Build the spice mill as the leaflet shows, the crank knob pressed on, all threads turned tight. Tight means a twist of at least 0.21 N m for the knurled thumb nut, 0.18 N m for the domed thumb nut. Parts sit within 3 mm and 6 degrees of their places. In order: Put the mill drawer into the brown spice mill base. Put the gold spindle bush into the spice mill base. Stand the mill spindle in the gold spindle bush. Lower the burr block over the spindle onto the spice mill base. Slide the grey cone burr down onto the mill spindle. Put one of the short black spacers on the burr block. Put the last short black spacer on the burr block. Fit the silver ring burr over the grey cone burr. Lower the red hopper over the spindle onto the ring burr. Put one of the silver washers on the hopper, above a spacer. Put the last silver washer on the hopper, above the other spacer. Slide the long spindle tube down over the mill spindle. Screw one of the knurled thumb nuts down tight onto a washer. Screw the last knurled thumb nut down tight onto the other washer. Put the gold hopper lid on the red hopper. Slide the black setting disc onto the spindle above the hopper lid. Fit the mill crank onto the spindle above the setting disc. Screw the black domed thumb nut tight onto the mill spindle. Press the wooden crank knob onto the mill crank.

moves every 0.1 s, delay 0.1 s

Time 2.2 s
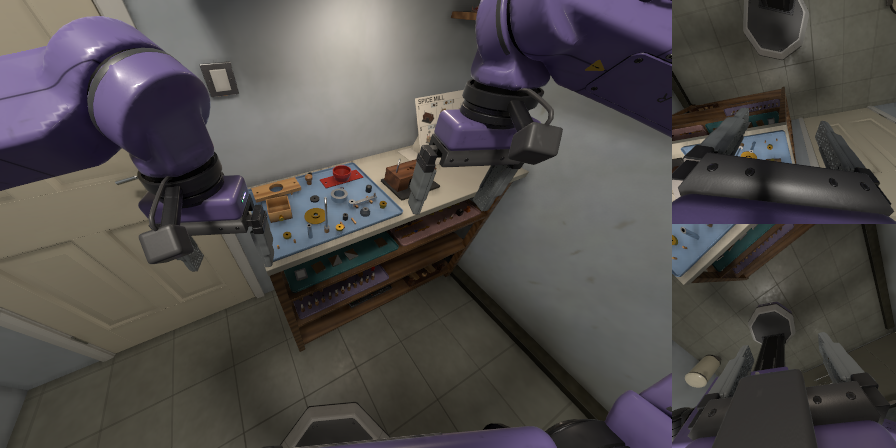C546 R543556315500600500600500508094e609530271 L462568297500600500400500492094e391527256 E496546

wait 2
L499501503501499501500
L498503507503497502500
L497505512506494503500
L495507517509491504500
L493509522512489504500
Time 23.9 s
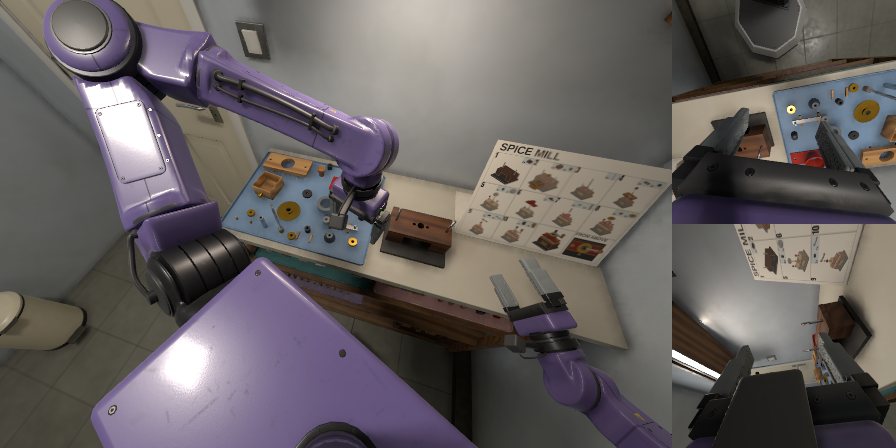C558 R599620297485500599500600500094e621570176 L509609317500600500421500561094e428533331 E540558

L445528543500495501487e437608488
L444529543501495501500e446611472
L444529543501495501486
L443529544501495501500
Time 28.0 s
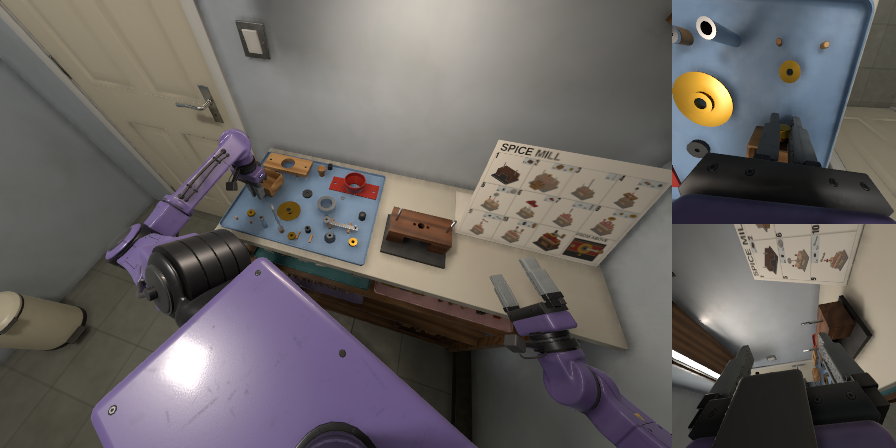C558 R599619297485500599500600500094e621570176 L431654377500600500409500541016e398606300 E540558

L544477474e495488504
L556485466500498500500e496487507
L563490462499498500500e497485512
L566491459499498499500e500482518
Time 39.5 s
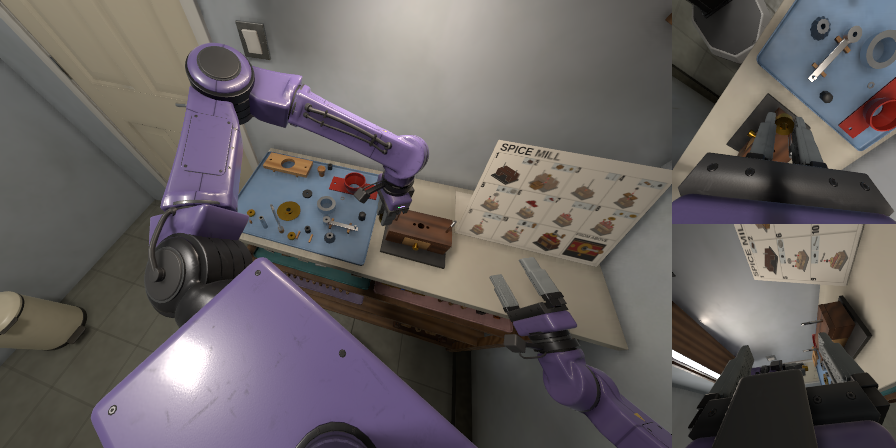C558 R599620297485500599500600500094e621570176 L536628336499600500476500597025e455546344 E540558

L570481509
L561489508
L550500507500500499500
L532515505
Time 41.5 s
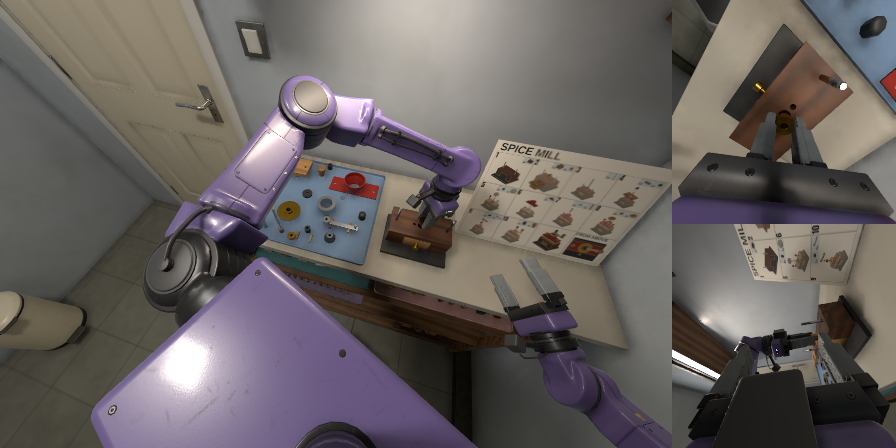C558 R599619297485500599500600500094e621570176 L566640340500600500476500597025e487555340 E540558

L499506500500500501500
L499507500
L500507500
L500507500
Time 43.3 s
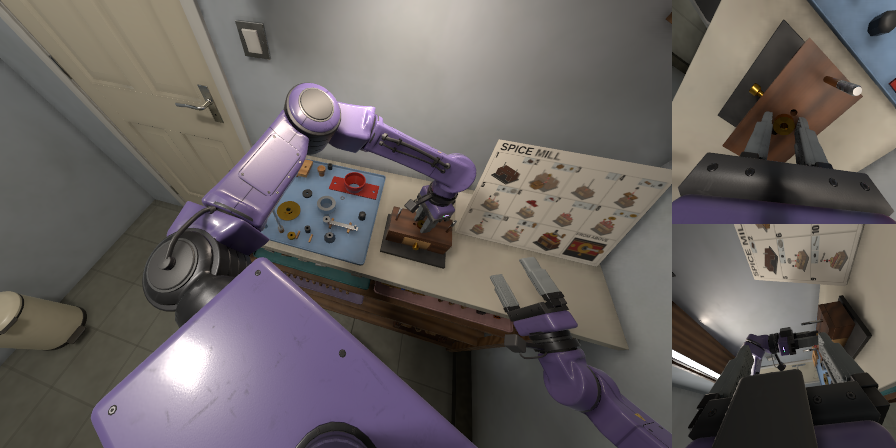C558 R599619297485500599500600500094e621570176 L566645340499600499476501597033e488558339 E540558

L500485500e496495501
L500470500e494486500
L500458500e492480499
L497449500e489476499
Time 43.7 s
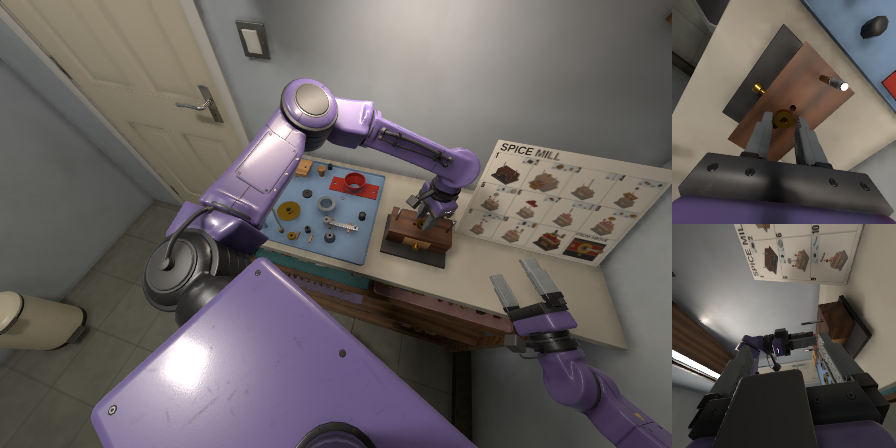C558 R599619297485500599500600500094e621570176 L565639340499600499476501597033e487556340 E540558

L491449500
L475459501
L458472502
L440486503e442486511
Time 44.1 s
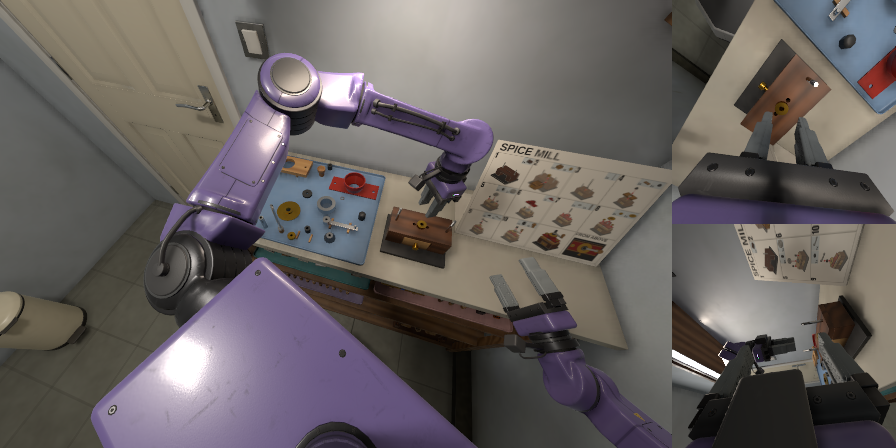C558 R599620297485500599500600500094e621570176 L561623341499600499476500597033e481548340 E540558

L427495504e430494511
L420501504e422501508
L418503504500500500497e418507503
L418503503500500501497e417514497
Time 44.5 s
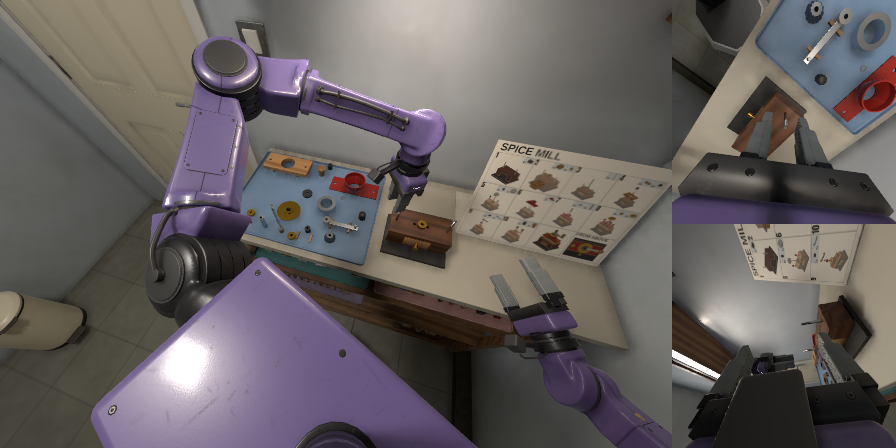C558 R599619297485500599500600500094e621570176 L537620342500600500476500597031e459544343 E540558

L418503503500500501500
L418503504
L418503504500500501497
L418503503
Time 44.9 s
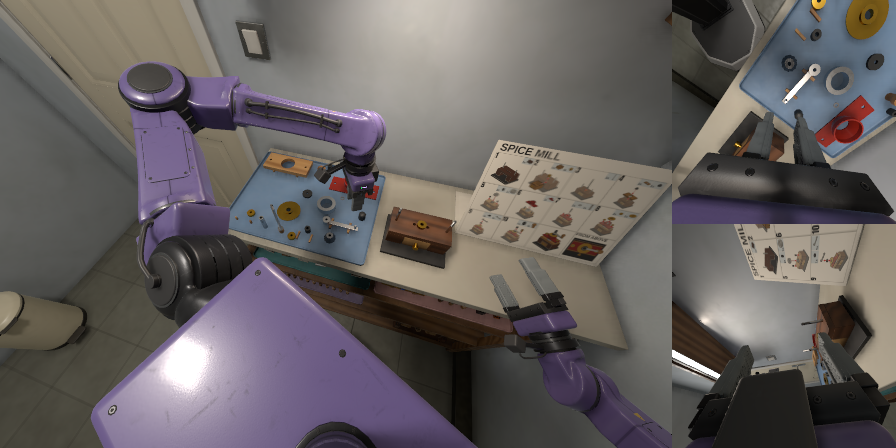C558 R599620297485500599500600500094e621570176 L509621343500600500476500597027e430550340 E540558

L419503502
L420503502500501501500e435581442
L420503503e449581433
L421504504
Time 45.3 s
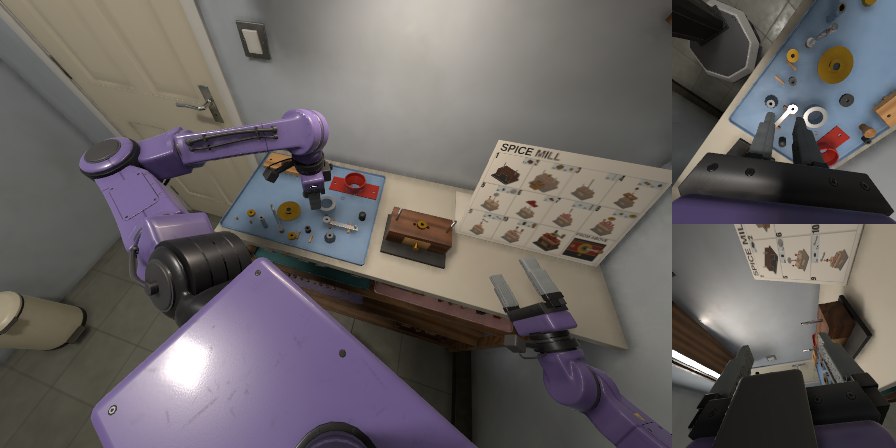C558 R599619297485500599500600500094e621570176 L479622344501600500477500597027e399580319 E540558

L425503504
L439503503
L456502502
L475502501
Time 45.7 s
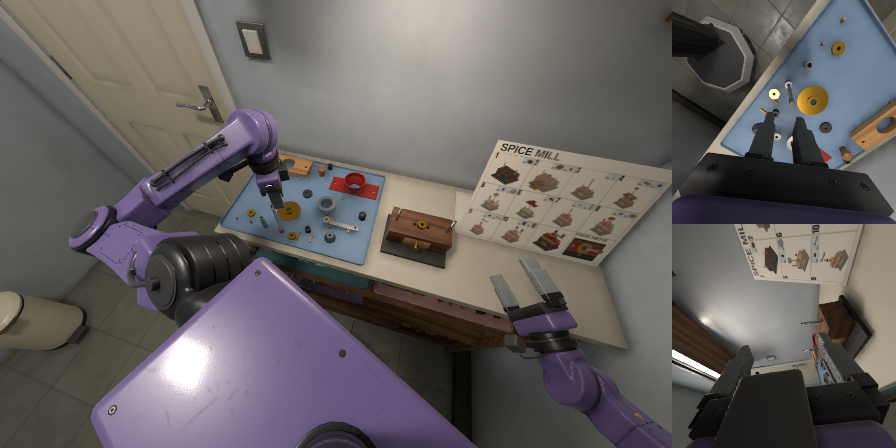C558 R599619297485500599500600500094e621570176 L459622345501600500477500597027e393593302 E540558

L488501501
hold
hold
hold
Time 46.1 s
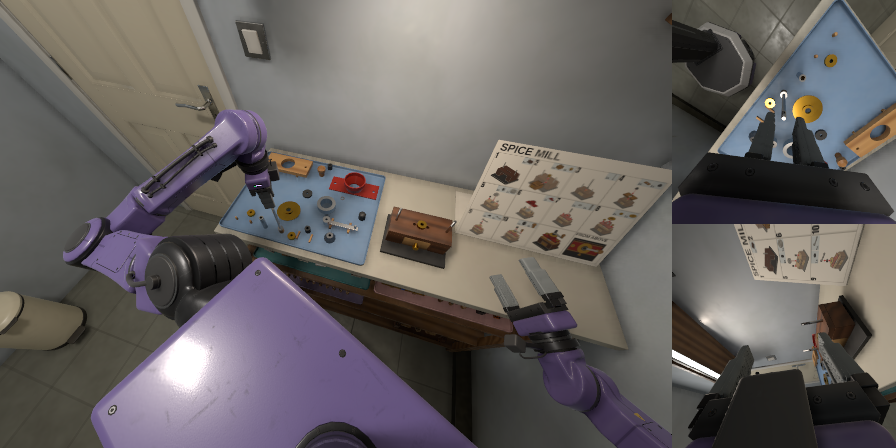C558 R599620297485500599500600500094e621570176 L454623345500600500477500597027e391595297 E540558

L500506500
L500513500
L500525499e505520490
L500534499500499500500e505522486
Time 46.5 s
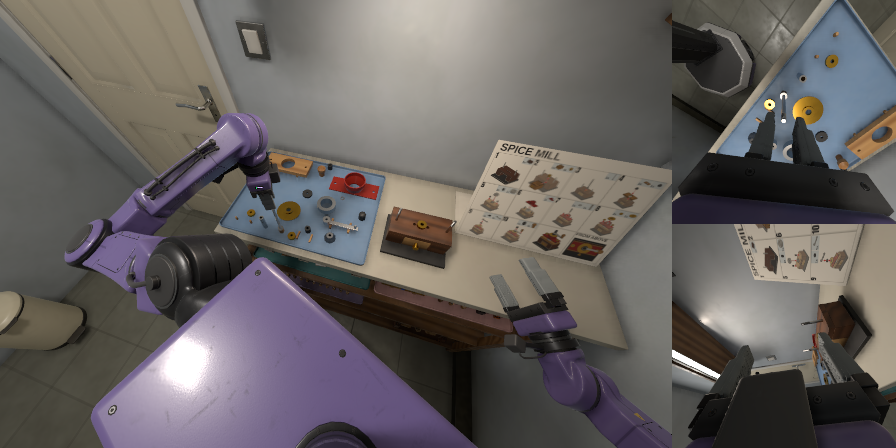C558 R599619297485500599500600500094e621570176 L454625345500600500477500597027e392596296 E540558

L500538499e505520485
L500536500e504516486
L500526500
L500516500
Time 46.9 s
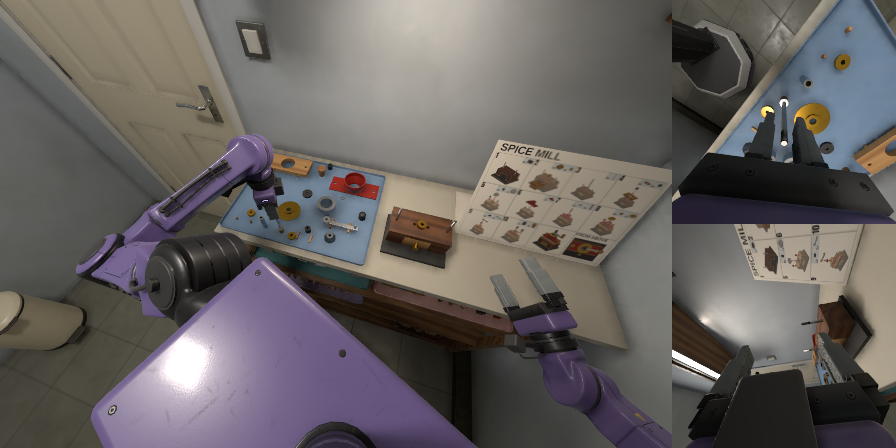C558 R599619297485500599500600500094e621570176 L454637345499600500476500597027e393603292 E540558

L500508500
L500503500500500500473
hold
hold
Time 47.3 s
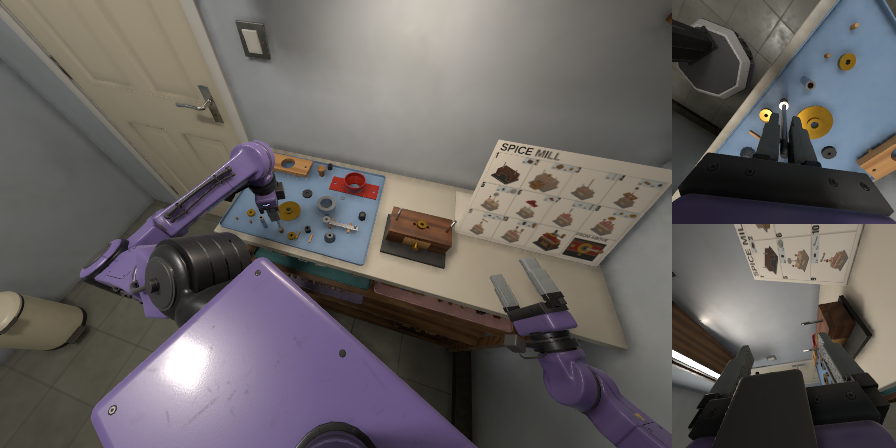C558 R599619297485500599500600500094e621570176 L454641345499600500476500597007e394605290 E540558

hold
L500498500
L500493500
L500485500
L500471500
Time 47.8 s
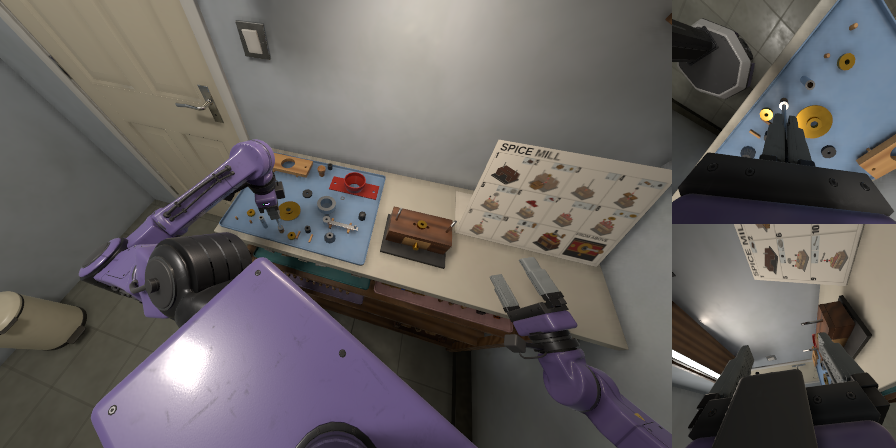C558 R599619297485500599500600500094e621570176 L454639345500600500476500597007e394604290 E540558

L504459499
L515455499e496468530
L530459498
L549467498
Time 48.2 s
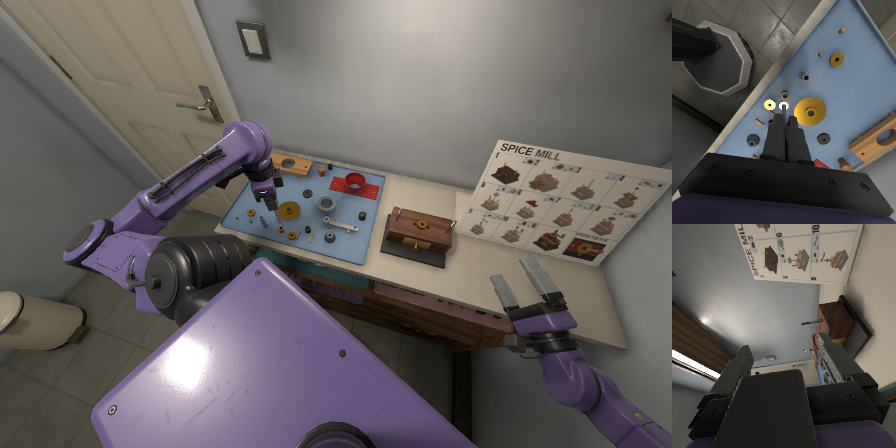C558 R599619297485500599500600500094e621570176 L458625345499600500476500597007e392593300 E540558

L564475497
L574480496
L578482496
L579482496
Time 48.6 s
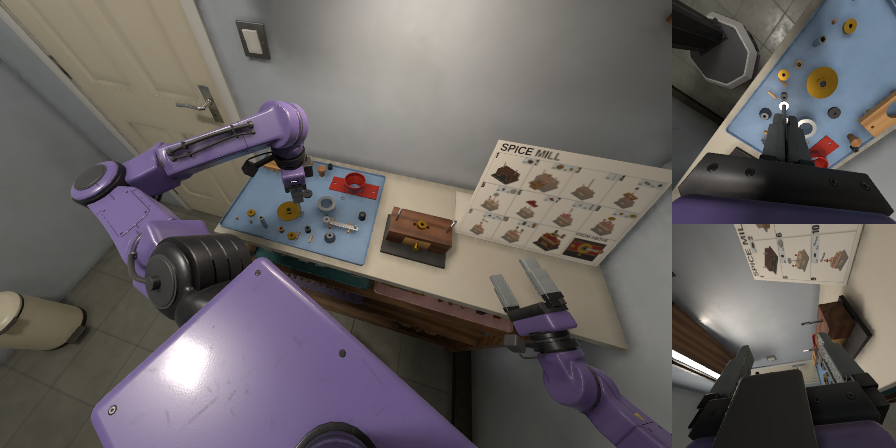C558 R599619297485500599500600500094e621570176 L478618344498600500476500597007e398580317 E540558

L579482496
L579482496
L579482496500500498500
L579482496e576457520
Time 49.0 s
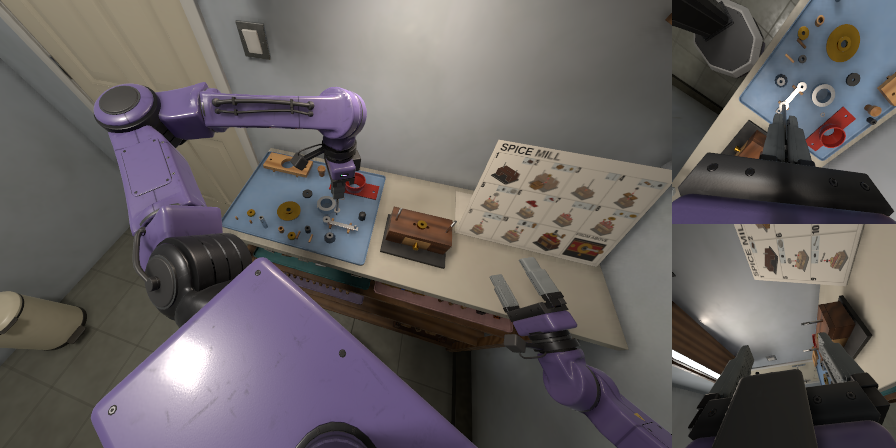C558 R599619297486500599500600500094e621570176 L508611343498600499476500597007e425551338 E540558

L580482496e577465513
L580482496e577474507
L580482496e577480501
L579482497e576486495
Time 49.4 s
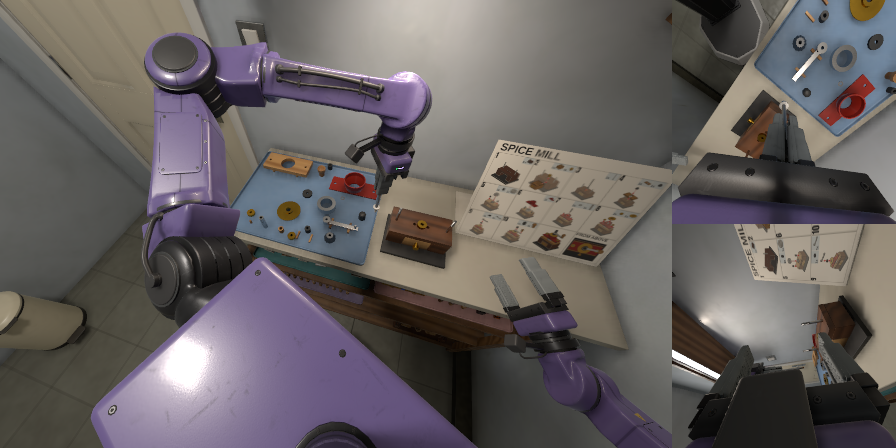C558 R599619297486500599500600500094e621570176 L531605341499600499476501597007e445542342 E540558

L578483497e574490490
L571488498e568497487
L560497498e558503487
L541513500e540510492
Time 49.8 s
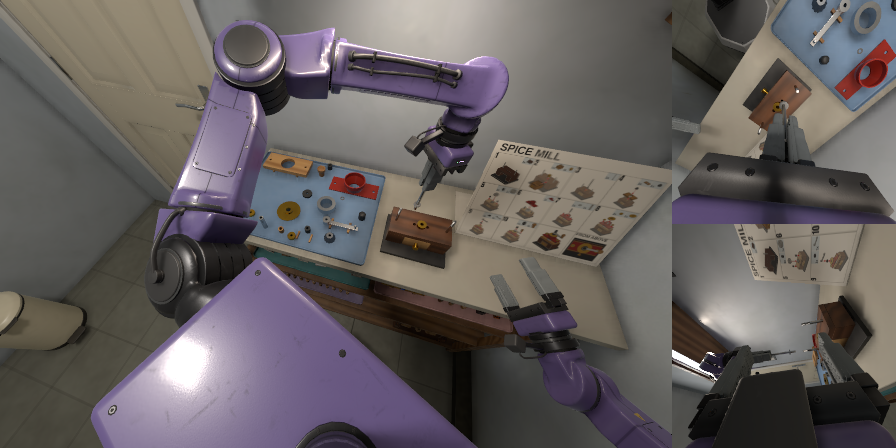C558 R599619297486500599500600500094e621570176 L557600340499600499476501597007e471538339 E540558

L524527501e524515498
L510537502e511518504
L502540503
L500533503
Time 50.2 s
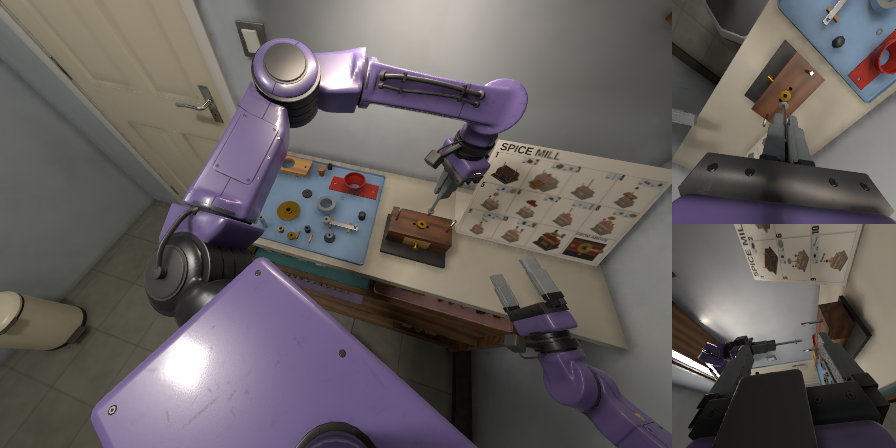C558 R599619297485500599500600500094e621570176 L566611340500600499476501597007e483544338 E540558

L499524502
L500513501
hold
L499502500
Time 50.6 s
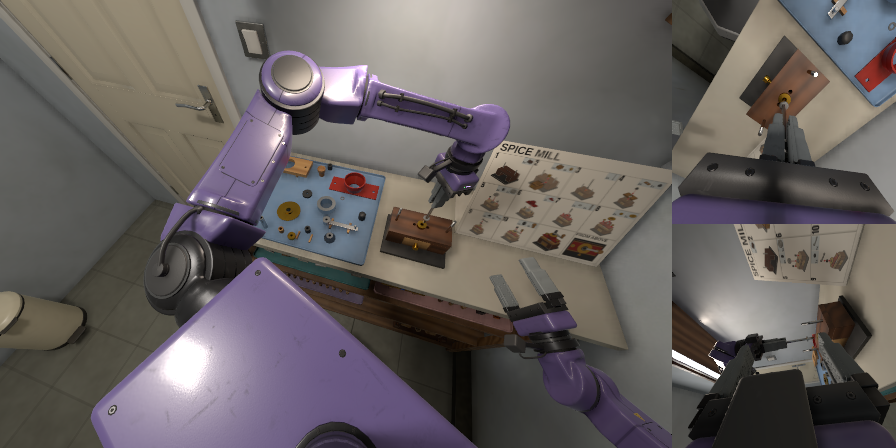C558 R599620297485500599500600500094e621570176 L566617340500600499476500597007e483547339 E540558

hold
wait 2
L500500500
L500501500
L500503500
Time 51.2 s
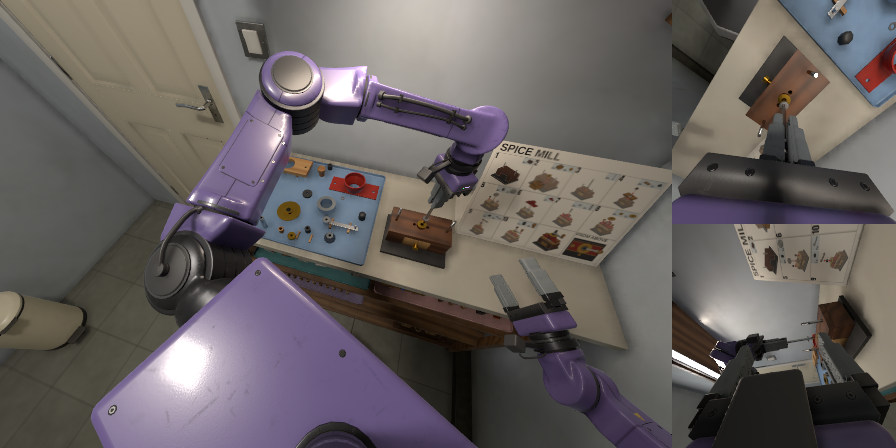C558 R599620297485500599500600500094e621570176 L565618340500600500476500597007e483547339 E540558

L499505500
L499506500
L499507500
L500507500
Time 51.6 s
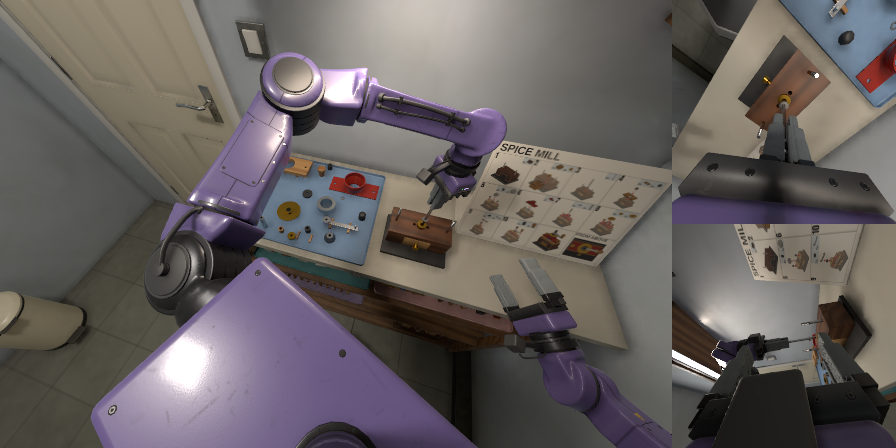C558 R599620297485500599500600500094e621570176 L565619340500600500476500597007e483547339 E540558

L500507500
L500509500
L500510500
L500510500
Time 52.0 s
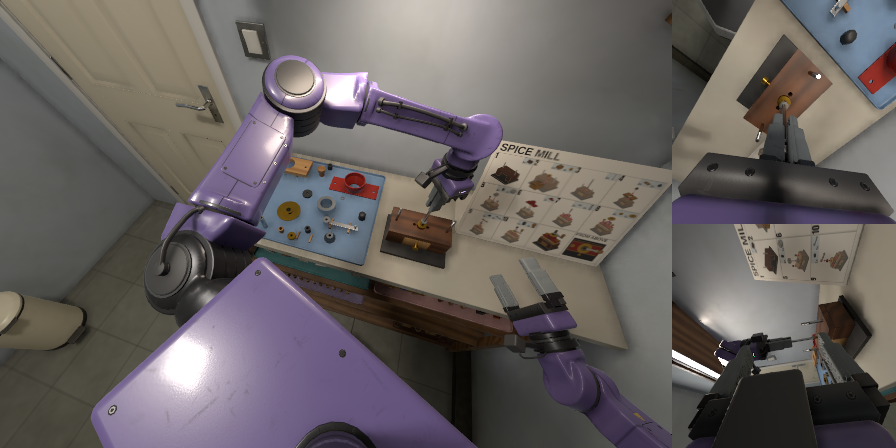C558 R599620297485500599500600500094e621570176 L565623340500600500476500597007e484549339 E540558

L500508500
hold
hold
hold
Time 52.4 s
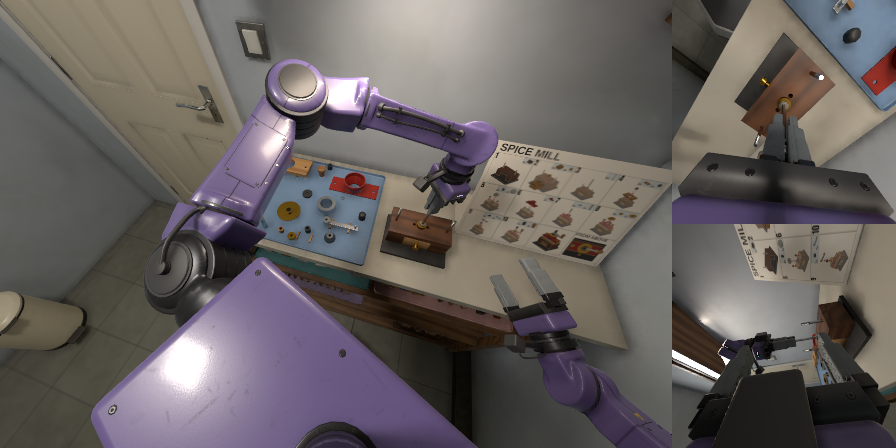C558 R599620297485500599500600500094e621570176 L565625340500600500476500597007e484550339 E540558

hold
L500500500501500500510
L500500500500500500508
Le500503501
hold
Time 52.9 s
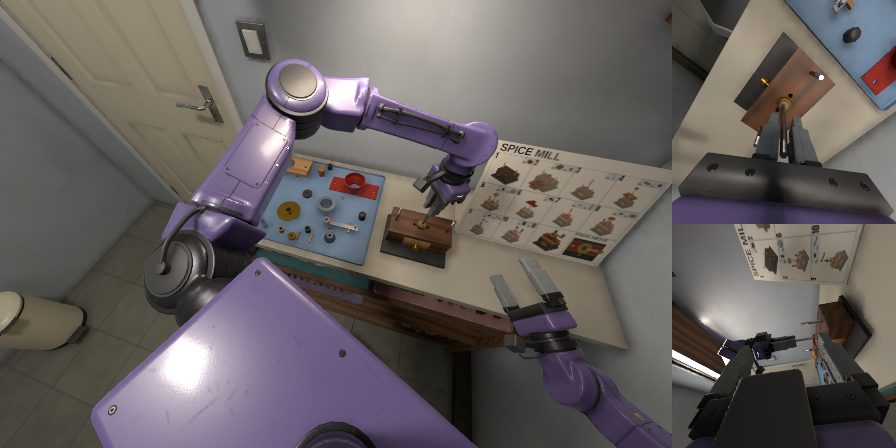C558 R599620297485500599500600500094e621570176 L565625340500600500476500597015e484550339 E540558

L499496500
L500490500
L500478500
L500466500
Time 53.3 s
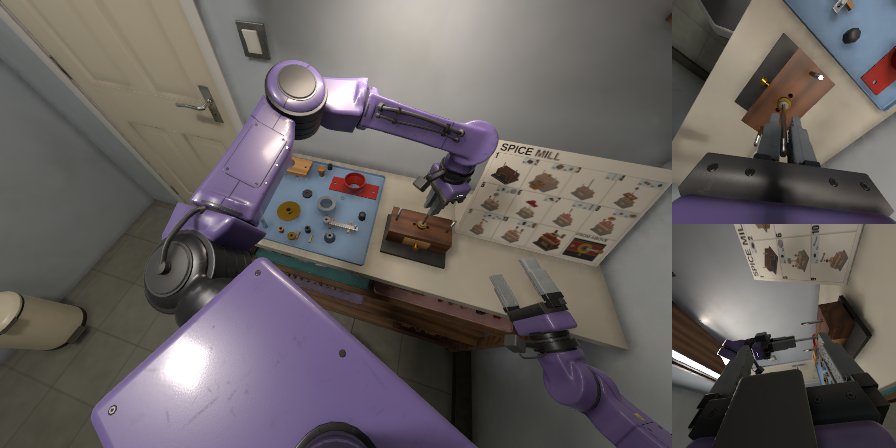C558 R599620297485500599500600500094e621570176 L565624340500600500476500597015e484550339 E540558

L499455500e495482495
L498450501e494481495
L491456506500501500500e488484498
L480469513500503500500e480487502
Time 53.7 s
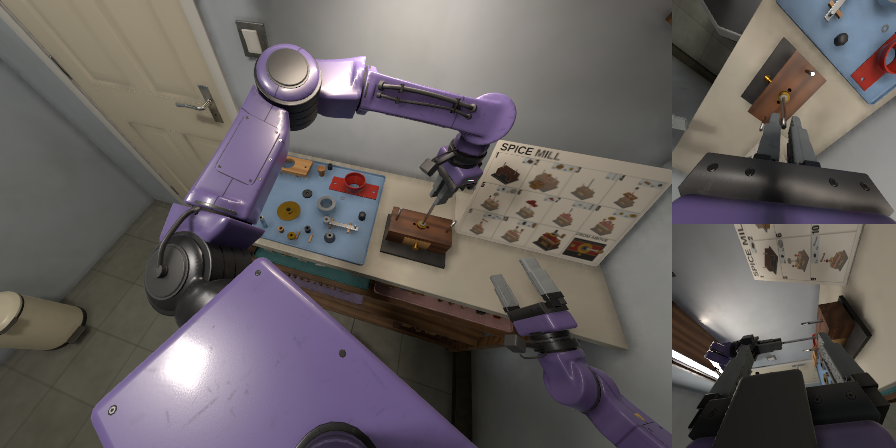C558 R599619297485500599500600500094e621570176 L565608341500600500476500597015e481542338 E540558

L466487522500505501500e467496509
L453503532500506501500e456505514
L444514538500506500500e448514517
L440519540500507500500e444517515
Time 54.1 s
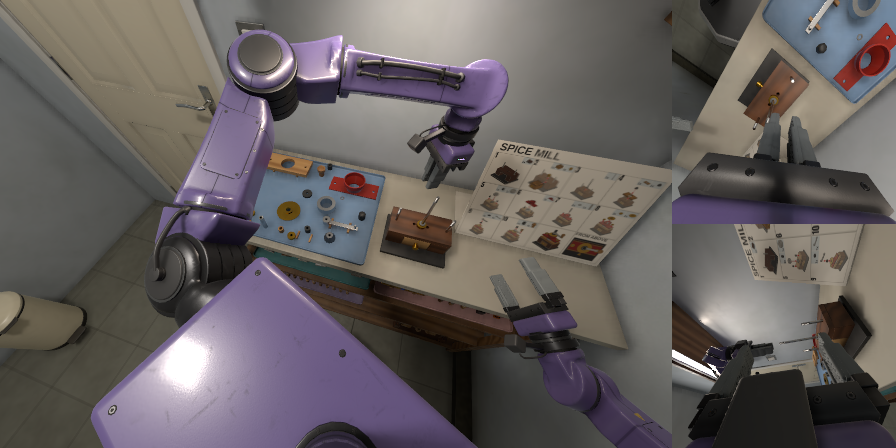C558 R599619297485500599500600500094e621570176 L556604347500600500481500598015e472541340 E540558

L439520540500507500500e444519511
L439521540500507501500e447520507
L439521540500507501506e449521503
L439521540500507501500e452522500
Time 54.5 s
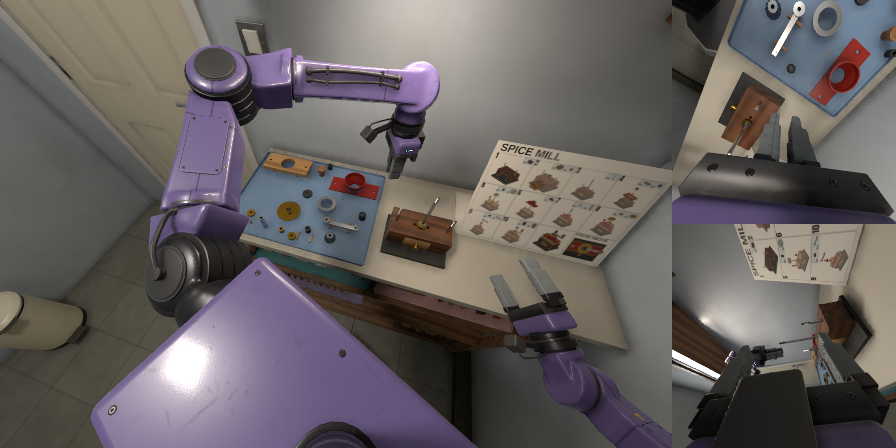C558 R599620297485500599500600500094e621570176 L535610360500600500489500599015e453548344 E540558

L439520540500507500516
L439520540500507500500
L440521540500507500514
L440521540500507501500
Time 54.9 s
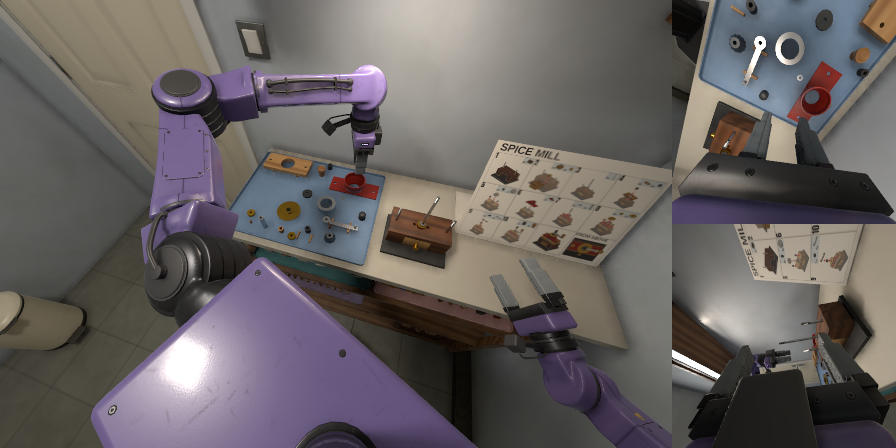C558 R599619297485500599500600500094e621570176 L514617374501600500497500600035e436555344 E540558

L440521540501507501514
L440520540501507501500e473519491
L439520540501507500515
L439520540500507500500
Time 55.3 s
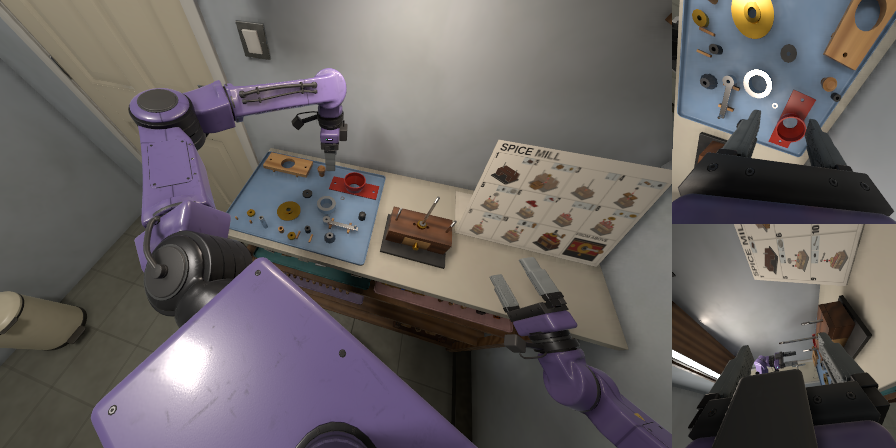C558 R599619297485500599500600500094e621570176 L491625389500600500507500600076e423563340 E540558

L439521540500507500512
L439520540500507501500
L440521540501507501504
L440520541501507500500
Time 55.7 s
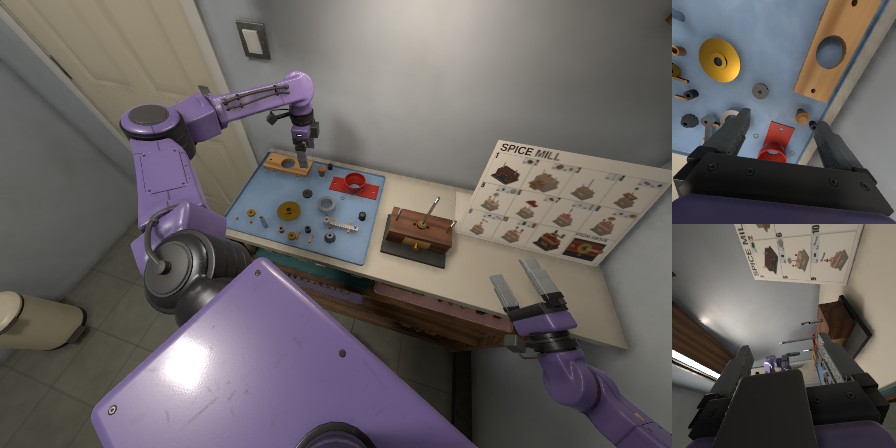C558 R599619297485500599500600500094e621570176 L473632401500600499515501599090e419565338 E540558

L440520541501507500500
L440520540501507500500
L445521537501507501500
L454523532501506501500
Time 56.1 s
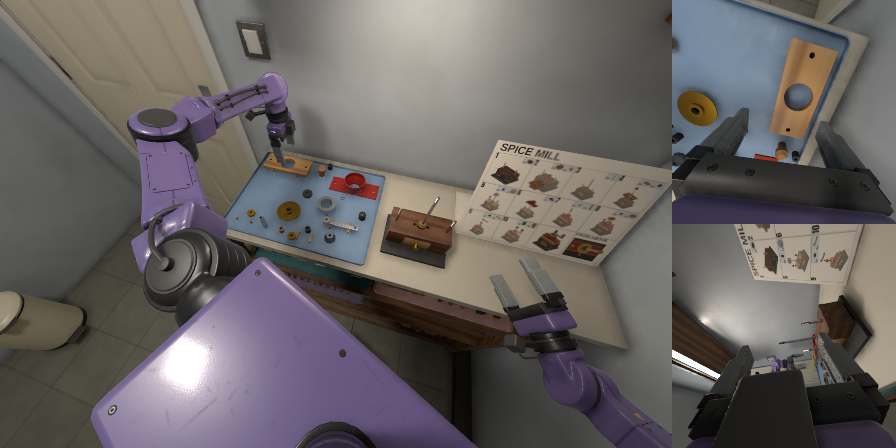C558 R599619297485500599500600500094e621570176 L452639415500600499523501597094e421567339 E540558

L468522523
L482519514501502500500
L493513507
L498507503
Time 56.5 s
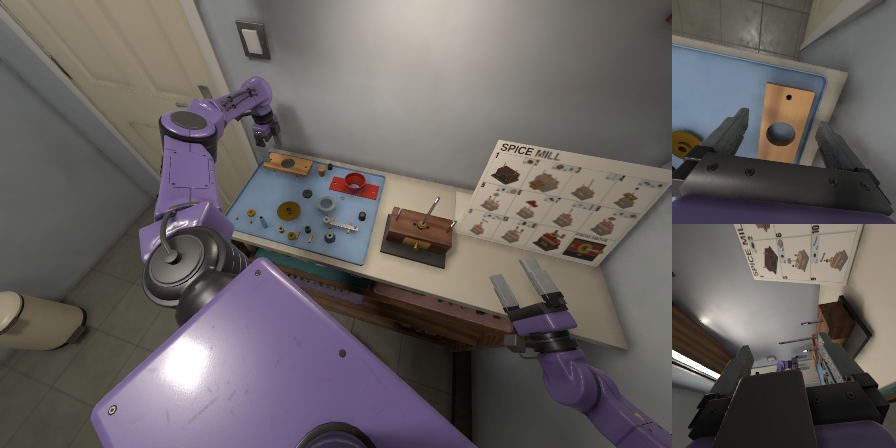C558 R599620297485500599500600500094e621570176 L438646423500600499528501596094e429571343 E540558

L500503501
hold
hold
hold
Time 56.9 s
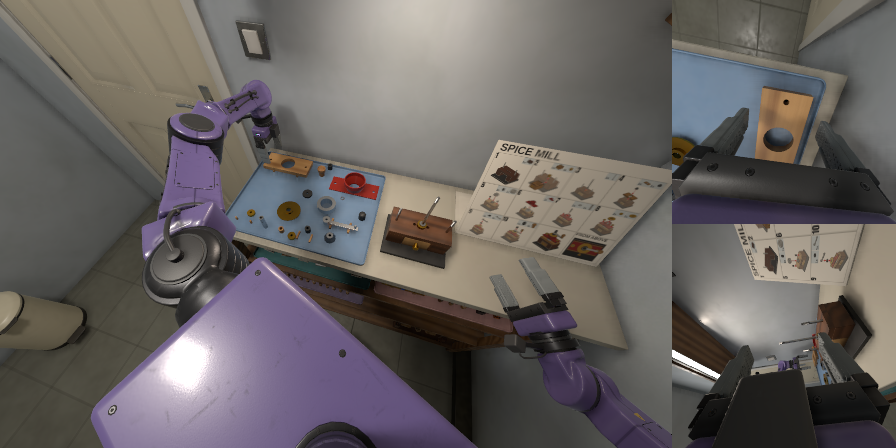C558 R599620297485500599500600500094e621570176 L438648424500600500528500596094e430572343 E540558

hold
L501504500
L501509500
L501517500
L500523500
L501524500
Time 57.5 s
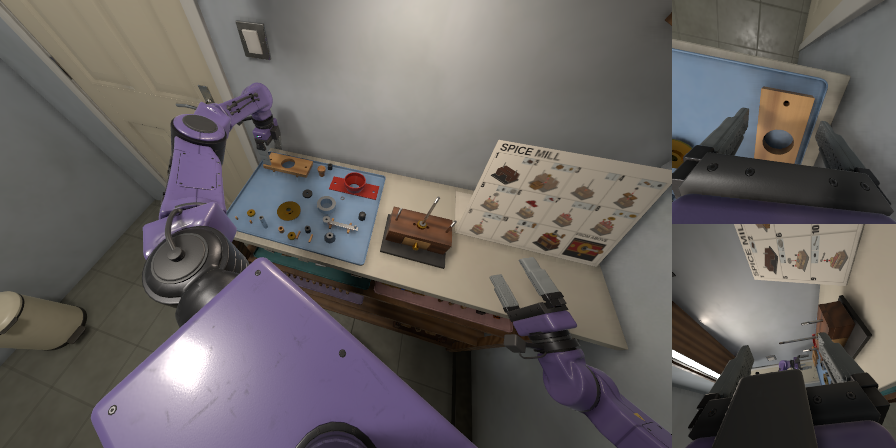C558 R599620297485500599500600500094e621570176 L438651424500600500528500596094e431574344 E540558

L500522500
L501516500
L500510500
hold
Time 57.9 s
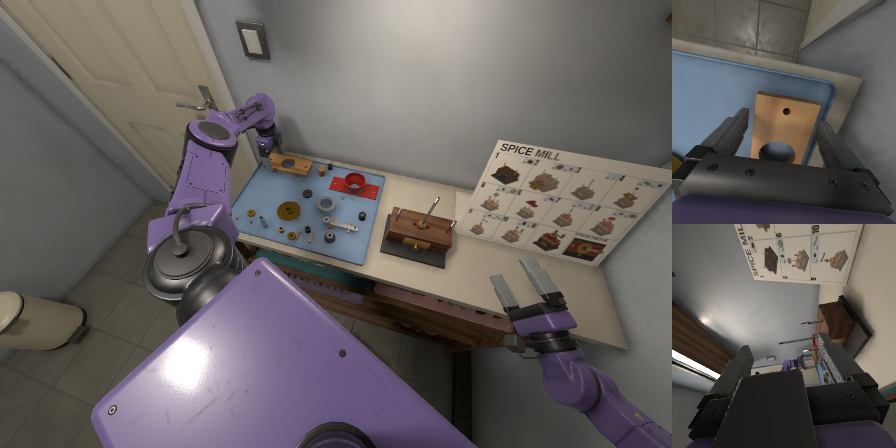C558 R599620297485500599500600500094e621570176 L438659424500600500528500596094e435578344 E540558

L500501500500500500460
L500500500500500500460
L500500500500500500460
L500500500500500500490
